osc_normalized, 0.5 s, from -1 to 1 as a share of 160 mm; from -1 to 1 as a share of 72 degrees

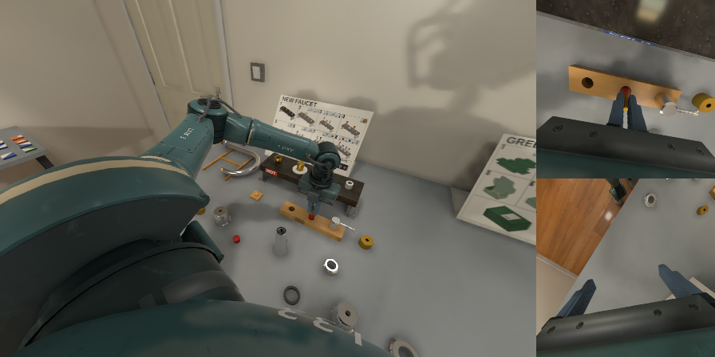R 418 -308 394, 0 1 -100, 42 91 1, 110. L 465 253 62, -1 0 -100, 26 -97 0, 8. Base. Head 47 40. Camera 87 62 532, 52 56 -64, 73 -68 0

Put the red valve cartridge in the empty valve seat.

[0.000, 0.000, 0.000, 0.000, 0.000, 0.000, -1.00, 0.121, 0.356, 0.459, 0.000, 0.000, 0.000, 0.90, 0.000, 0.000, 0.000, 0.000, 0.000]
